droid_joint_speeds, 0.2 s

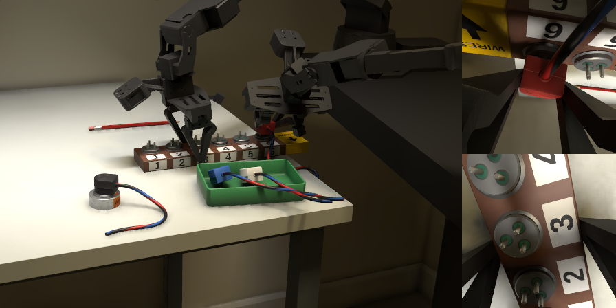R joints 33 51 64 4 72 23, 486 -175 17, -13 -1 -99, -15 99 1, 60. L joints 64 66 41 20 27 -35, 353 -205 51, 18 -73 -66, 98 13 13, 27. Camera 698 930 451, -23 -90 -36, -97 23 3

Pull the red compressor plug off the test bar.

[0.00, 0.00, 0.00, 0.00, 0.00, 0.01, 0.17, -0.03, 0.00, 0.00, 0.22, 0.04, -0.16, 0.65]
